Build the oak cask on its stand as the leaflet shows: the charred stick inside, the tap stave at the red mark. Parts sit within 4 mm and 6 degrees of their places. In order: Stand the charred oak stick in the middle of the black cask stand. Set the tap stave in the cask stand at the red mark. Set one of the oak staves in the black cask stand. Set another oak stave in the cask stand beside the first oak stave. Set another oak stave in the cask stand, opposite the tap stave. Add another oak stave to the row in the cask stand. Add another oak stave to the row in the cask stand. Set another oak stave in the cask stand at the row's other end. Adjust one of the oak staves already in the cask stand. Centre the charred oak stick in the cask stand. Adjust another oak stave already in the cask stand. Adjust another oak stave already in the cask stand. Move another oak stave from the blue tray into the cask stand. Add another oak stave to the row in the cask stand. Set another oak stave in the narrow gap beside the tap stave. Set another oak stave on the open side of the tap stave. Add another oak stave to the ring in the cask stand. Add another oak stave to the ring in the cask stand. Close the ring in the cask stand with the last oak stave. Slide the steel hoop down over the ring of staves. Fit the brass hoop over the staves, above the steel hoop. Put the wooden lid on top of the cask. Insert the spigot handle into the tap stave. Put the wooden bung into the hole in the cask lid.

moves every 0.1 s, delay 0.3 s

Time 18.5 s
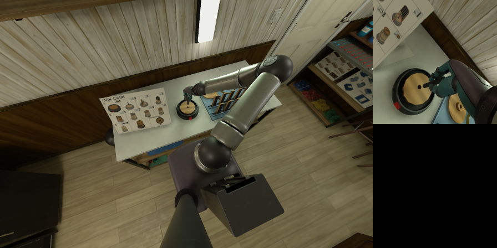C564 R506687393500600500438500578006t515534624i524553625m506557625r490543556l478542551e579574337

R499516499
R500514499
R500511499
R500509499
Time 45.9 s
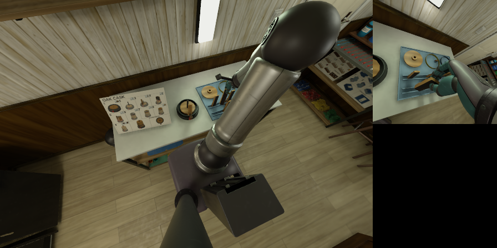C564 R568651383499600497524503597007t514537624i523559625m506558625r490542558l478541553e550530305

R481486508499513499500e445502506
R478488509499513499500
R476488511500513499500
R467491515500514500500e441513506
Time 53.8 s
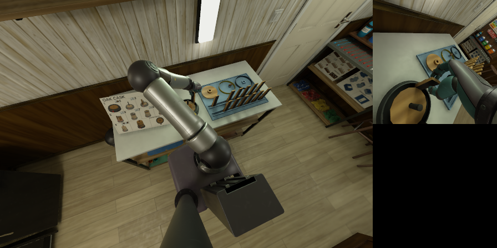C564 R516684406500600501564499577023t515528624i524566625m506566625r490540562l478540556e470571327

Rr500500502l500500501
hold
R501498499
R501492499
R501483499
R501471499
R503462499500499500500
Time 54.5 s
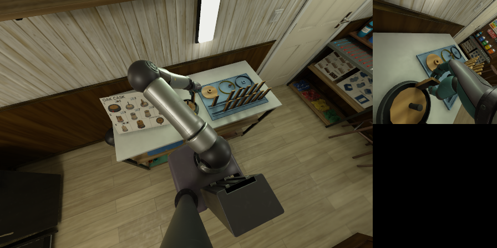C564 R516684406500600501564499577023t515528624i524566625m506566625r490541566l478539559e470571327

R515462498500492500500
R527470496500484500500
R536483496500479500500
R538494496500477500500
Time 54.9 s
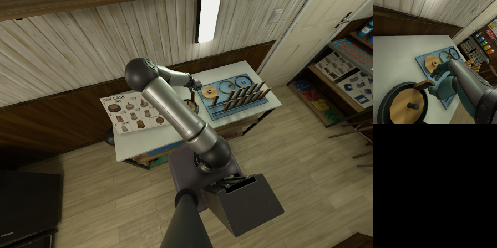C564 R517676406500600501564499577023t515528624i524566625m506566625r490541566l478539559e470566323

R537500496500476500500
R536502496500476500500
R535502496501477500500
R535503496501477501500
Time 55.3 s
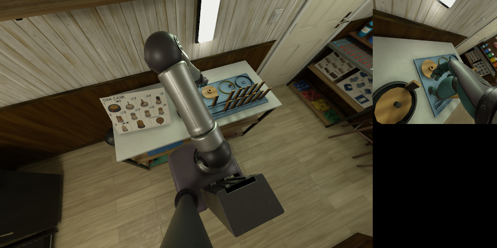C564 R526670404500600501547500588023t515528624i524566625m506566625r490541566l478539559e492550328

R535504496501477501500
R536504496500477501500
R536504495500476500500
R537505495500476500500
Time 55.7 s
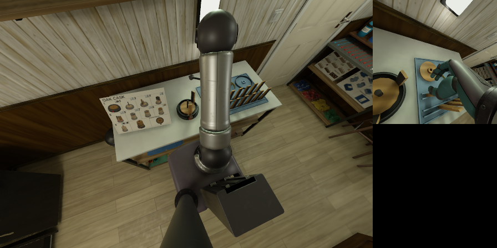C564 R538671403500600500521500598023t515528624i524566625m506566625r490541566l478539559e526543332

R538506494500476501500
R538507495500477501500
R533512496500480501500
R526517497501484500500
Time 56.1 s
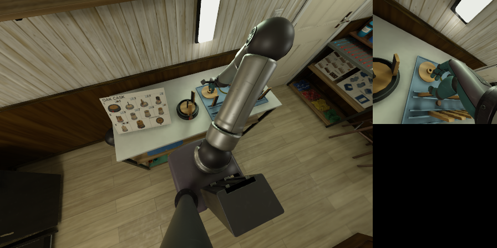C564 R549673402501600500493500600023t515528624i524566625m506566625r490541566l478539559e558546328

R515519498
R506517498
hold
R499505498
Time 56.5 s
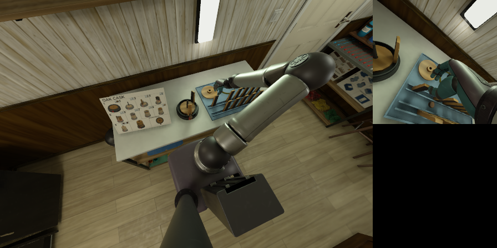C564 R560676401500600500469500595023t515528624i524566625m506566625r490541566l478539559e587561317

hold
hold
R499500499
hold
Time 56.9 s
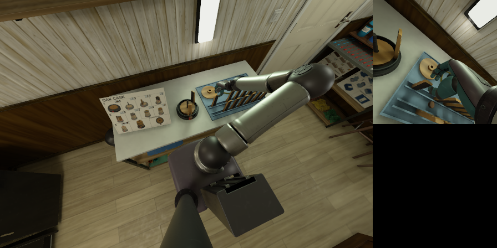C564 R562681401500600501465499594023t515528624i524566625m506566625r490541566l478539559e592566316

hold
hold
hold
hold
R499499499
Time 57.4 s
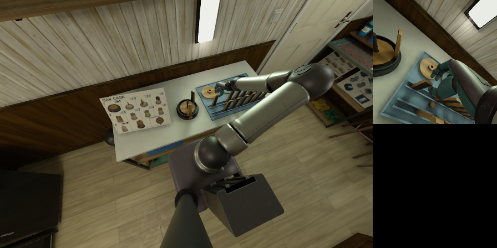C564 R562681401500600501466499594023t515528624i524566625m506566625r490541566l478539559e592566317

R498498499
hold
hold
R499499498
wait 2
R499505499499499500500
R498511500
R498518500
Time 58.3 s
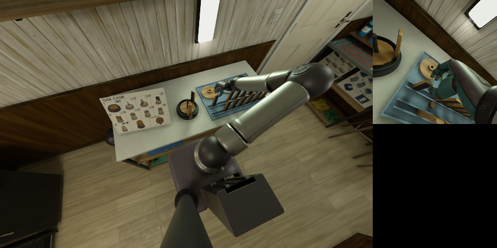C564 R562681401500600501466500594023t515528624i524566625m506566625r490541566l478539559e592566317

R499521500t500504500i500495500m500495500
R500519500
R499514499t500504500i500495500m500495500
R499508499t500504500i500495500m500495500
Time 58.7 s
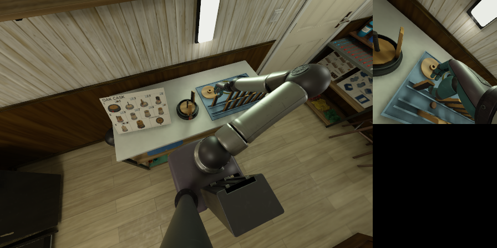C564 R561684401500600500465500594023t515528624i524566625m506566625r490541566l478539559e592568319

Ri500495500m500495500
Rt500504500i500495500m500495500
Rt500504500i500494500m500495500
Rt500501499i500499499m500499499
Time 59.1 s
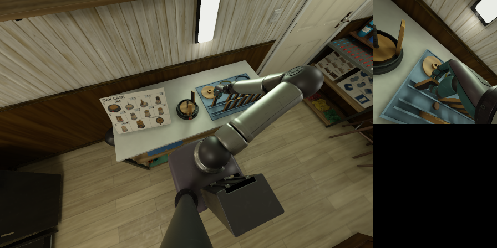C564 R561690401500600500465500594013t515533624i524560626m506560625r490541566l478539559e592571321

Rt500506498i499497498m500498498r500500498l500501499
Rt501508497m500498498r500500497l501500497
Ri499497499m500497499l501501497
Rr500500497
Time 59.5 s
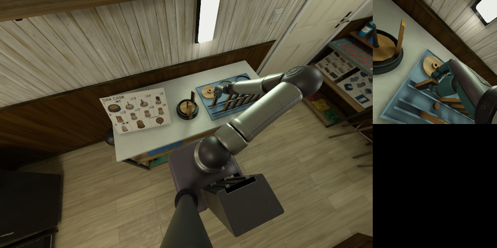C564 R561690401500600500465500594008t515533625i524556626m506556626r490541566l478539559e592572321

Rr500500497l501501498
Ri499496499l500500498
Rr500500497l500500498
hold
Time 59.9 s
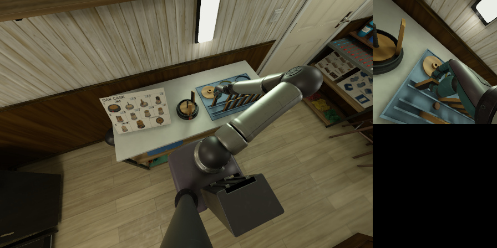C564 R561690401500600500465500594007t515535624i524557625m507557625r490541563l479539556e592572321

Rr500501497l500501498
R500495499
R500487498
R499477499500502501500
R497468499500506501500
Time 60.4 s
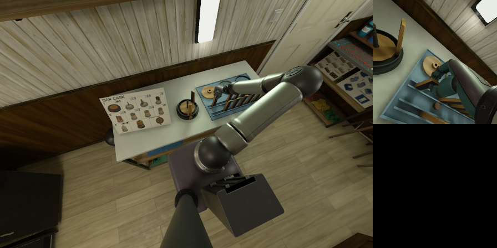C564 R561690401500600500465500594007t515535624i524556625m507557625r490541559l479540554e592572321

R493460500499513500500
R489454501498522499500
R484449504498527499500
R478445507498528500500
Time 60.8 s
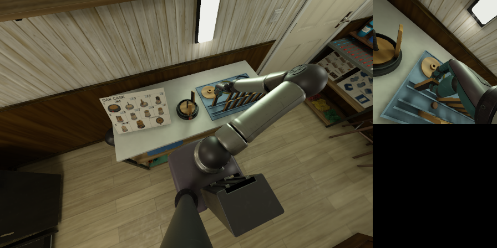C564 R561684401499600500467500594007t515535624i524556626m507557625r490541558l478541553e591567319

R472444510499524500500
R467446511500518500500
R463450511500512500500
R463455510500509500500
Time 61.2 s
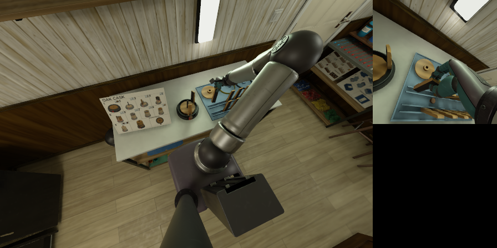C564 R557668402500600497494503600007t515535624i524556626m507557625r490541558l478541553e566546322

R466461510500507500500
R471467509500505499500t501506499m499496498r500501499
R477474507500504500500
R483481504500503500500
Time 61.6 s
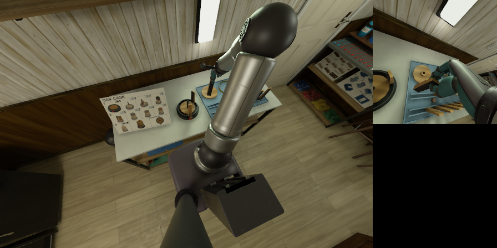C564 R546651406499600497511503599007t515535624i524556626m507557625r490541558l478541553e543535319

R490488502
hold
R499497500
R500498499
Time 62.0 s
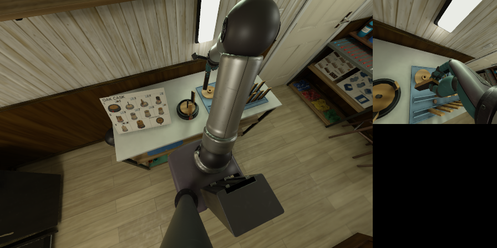C564 R537642409499600497517503599007t515534624i524556626m506556625r490542557l478541553e533532316

hold
hold
hold
hold
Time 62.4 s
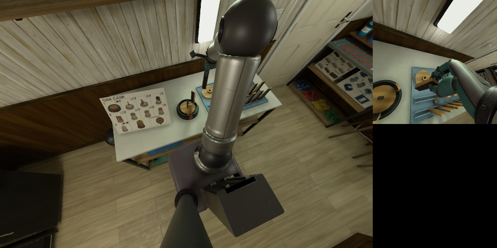C564 R536640410499600497518503598007t515534624i524556626m506556625r490542557l478541553e531532315

hold
R502500499
hold
hold
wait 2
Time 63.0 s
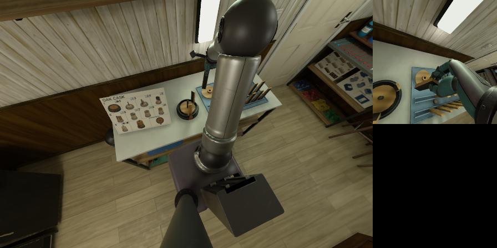C564 R536640409499600497518503598007t515534624i524556626m506556625r490542557l478541553e531531315

R493499501
R484500504t500507498m500497499
R470500508501498500500
R460500511
R450500514502497499500
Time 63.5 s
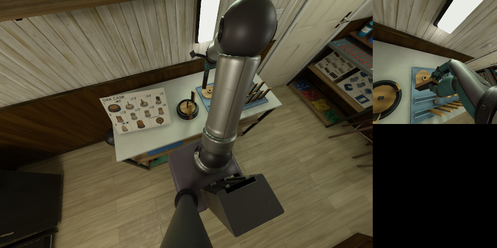C564 R535641410499600497518503598007t515534624i524556626m506556625r490542557l478541553e531532315

R447502515502497499500
R452515513
R464531510500498500500
R480546507496500501500
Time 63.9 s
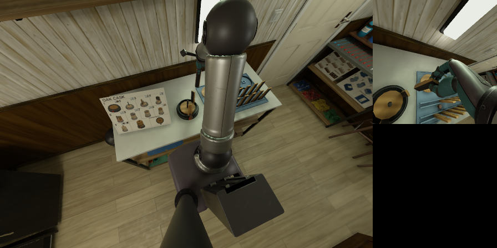C564 R521641414499600499515502599007t515535624i524556626m506556625r490542557l478541553e524533318

R493555504492501501500
R501558501490503502500
R504556498490503502500
R503548494
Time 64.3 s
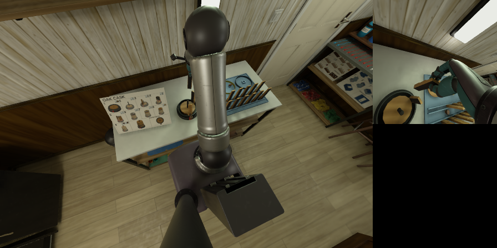C564 R510652418499600497514503599007t515535624i524556626m506556625r490542557l478541553e514539325

R500538490497501501500
R500527489
R499518490
R500510493
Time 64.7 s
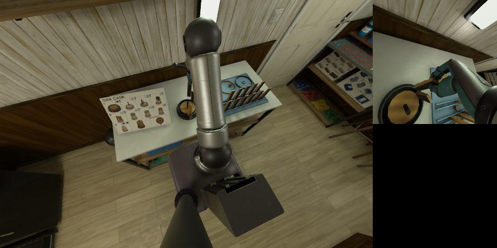C564 R510670417497599486516514598007t515535624i524556626m506556625r490542557l478541553e514548336

R500505496
hold
hold
hold
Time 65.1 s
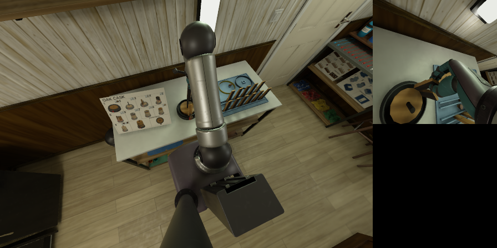C564 R509676414497599486516514598007t515535624i524556626m506556625r490542557l478541553e511552339

hold
hold
R501500498500503499500
R501502497501504497500
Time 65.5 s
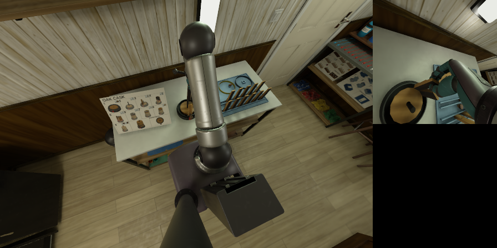C564 R509677414497599486516514598007t515535624i524556626m506556625r490542557l478541553e511552339

R501504497501504497500
R501505498
R501504500
R501503501
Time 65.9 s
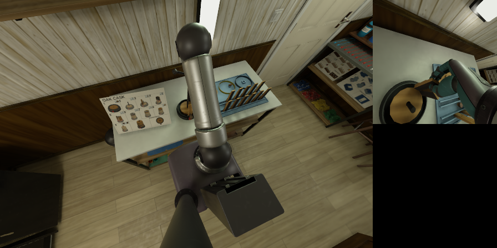C564 R510677413498599487519514597007t515535624i524556626m506556625r490542557l478541553e508552338

R502502503
R502501504
R502501504
R501502503
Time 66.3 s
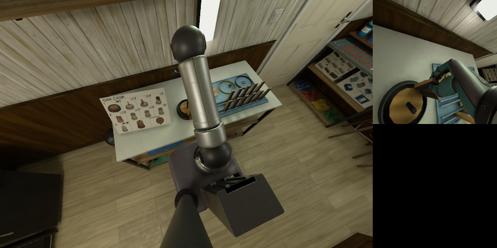C564 R510679414499599487521513597007t515535624i524556626m506556625r490542557l478541553e505554338

R500505498502501499500
R500507492505501498500
R499508486508502496500
R499507483509502495500
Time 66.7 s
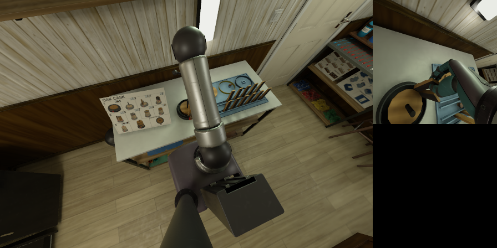C564 R510680415499599487521513597007t515535624i524556626m506556625r490542557l478541553e505555340

R498507485508502496500
R499506488506501497500
R500505493504500498500
R501504497502500499500
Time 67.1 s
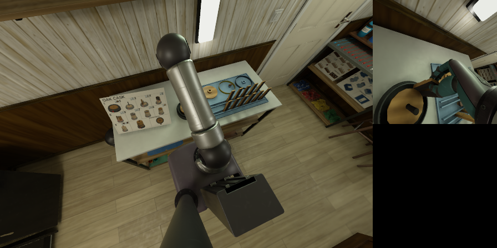C564 R510683411503600495523504597007t515535624i524556625m506556625r490542557l478541553e494558337

hold
hold
R501501499
hold
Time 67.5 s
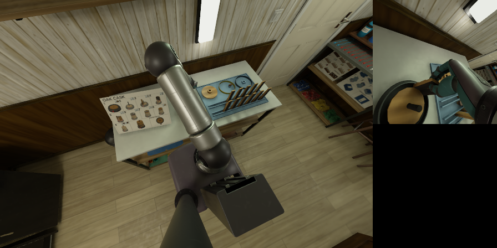C564 R510684410505600500524499597007t515535624i524556625m506556625r490542557l478541553e485561334

hold
Rt501503499i500499499m500498499
Rt499500500i500499500m500499500
Rt500498500i500502500m500502500
Rt500496500i500505500m500505500
Rt501493500i500510500m500510500r500500502l500500502
Rl500499504
Rt500497500i500505500m500505500r500498506
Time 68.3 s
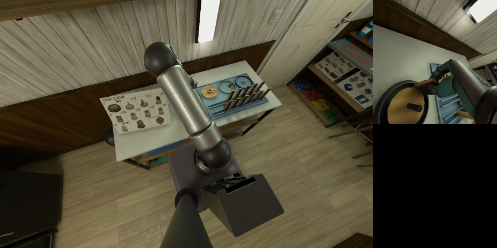C564 R510684409505600500524499597009t514533624i524557626m506557626r490542557l478541553e484562334

Rl500500503
Rt500501500r500500503l500500502
Rr500500502
Rr500500502l501500502
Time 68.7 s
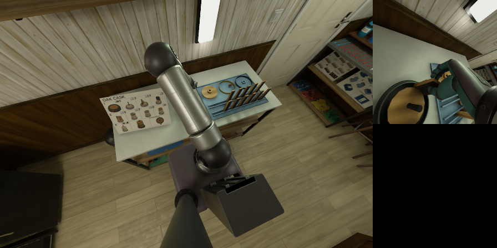C564 R510685409505600500524499597024t515527624i524566625m506566625r490542560l478540556e484562334

hold
Rr500500502
Rl500499501
R501498499
R501491499
R501480499
R501465499
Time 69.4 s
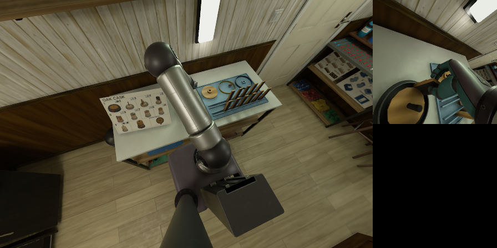C564 R510685409505600500524499597023t515528624i524566625m506566625r490541566l479539559e484562334

R505455500500499500500
R522460500500496500500
R542473501500492501500
R558489502500489501500
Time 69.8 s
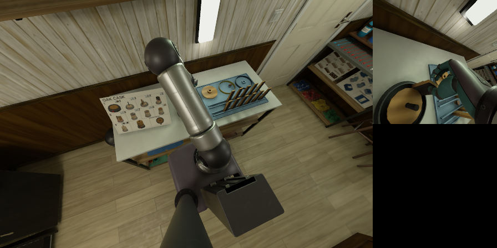C564 R510677409505600500524499597023t515528624i524566625m506566625r490541566l478539560e486557331

R566498503500487502500
R565502502500487502500
R562503501500488502500
R558503501500488501500
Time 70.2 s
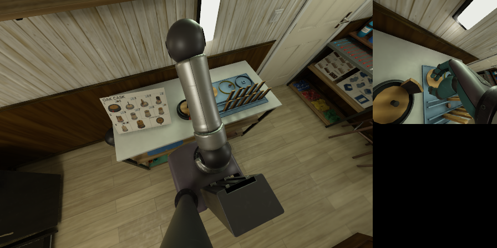C564 R523669410505600500515499599023t515528624i524566625m506566625r490541566l478539560e503547331

R555503501500489501500
R553503501500490502500
R553503501501490502500
R553503501501490502500
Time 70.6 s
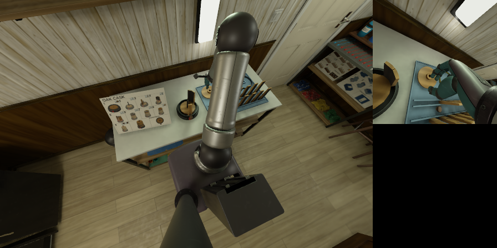C564 R543671411504600500500500600023t515528624i524566625m506566625r490541566l478539560e535545334

R554502501501490501500
R559502502500489501500
R565502502500488501500
R568502502500487502500
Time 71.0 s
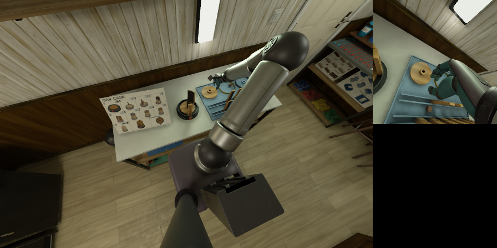C564 R560672411502600500488500599023t515528624i524566625m506566625r490541566l478539560e568552328

R566503501501488502500
R555509500501489502500
R540516499501492501500
R523519499500495501500e512539494
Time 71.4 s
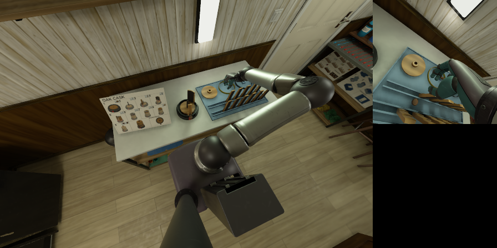C564 R581674413501600499474501597023t515528624i524566625m506566625r490541566l478539560e598574313

R510518500500497500500e506526498
R503512500e502514502
hold
R500501499
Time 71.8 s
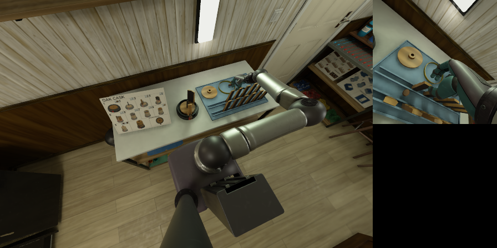C564 R594679413500600500466500594023t515528624i524566625m506566625r490541566l478539560e608592306

hold
hold
hold
R499499499
R498499499
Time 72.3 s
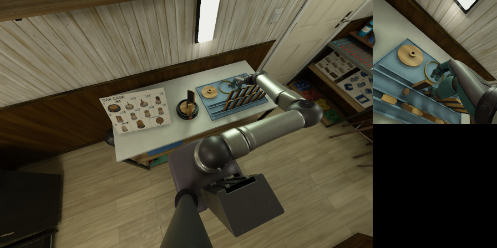C564 R595681413500600500465500594023t515528624i524566625m506566625r490541566l478539560e609596307

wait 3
R498504500
R496510500
R496517500
R498520500t500505500i500495500m500495500
